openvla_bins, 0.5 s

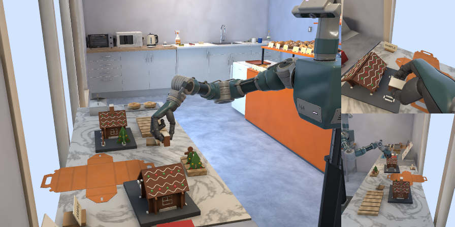R -20 88 1208, 15 98 -13, -96 12 -25, 18, tips 15 29 124, 24 61 125, 7 63 125, -10 43 56, -22 41 51. Base. Camera 630, -2 -96 -29

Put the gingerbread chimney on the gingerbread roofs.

118 148 42 128 128 127 7 128 128 128 128 128 128 128 128 128 128 128 128 128 128 128 128 128 128
